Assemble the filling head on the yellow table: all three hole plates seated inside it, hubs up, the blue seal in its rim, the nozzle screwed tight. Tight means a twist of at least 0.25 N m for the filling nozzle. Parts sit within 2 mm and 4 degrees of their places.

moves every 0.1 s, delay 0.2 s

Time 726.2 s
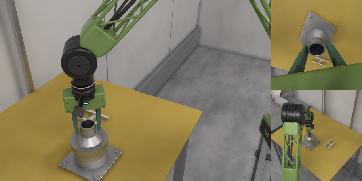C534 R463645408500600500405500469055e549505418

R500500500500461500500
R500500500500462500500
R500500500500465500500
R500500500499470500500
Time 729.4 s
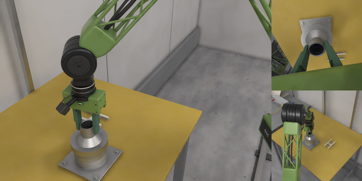C534 R463645407500600500406500533046e549505418

R500500500500512499500
R500500500500507499500
hold
hold
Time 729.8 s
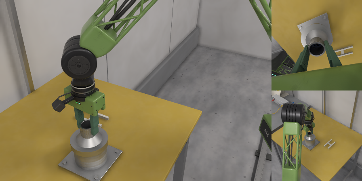C534 R463645408500600500418500557044e549505418

R500500500500502500521
hold
hold
hold
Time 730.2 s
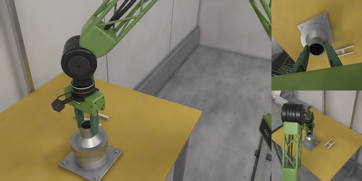C534 R463645408500600500418500558046e549505418

R500498500
R500491500
R500483500
R500472500
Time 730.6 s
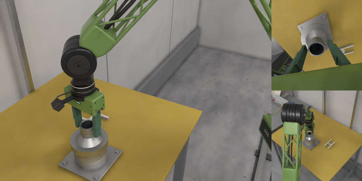C534 R463644408500600500419500559065e549505418

R500464500
R500460500
R500463500
R500469500
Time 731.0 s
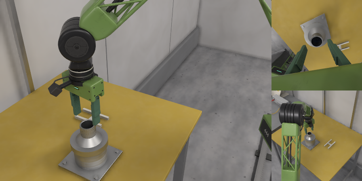C534 R463631408500600500419500559065e555501418

R500477500
R499487500
R500494500
hold
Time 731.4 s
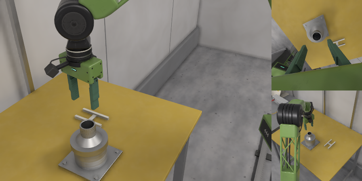C534 R463618408500600500419500559065e561497419

R500500500
hold
hold
hold
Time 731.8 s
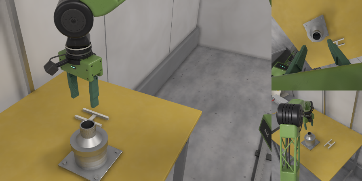C534 R463617408500600500419500559065e562496419

hold
hold
hold
hold
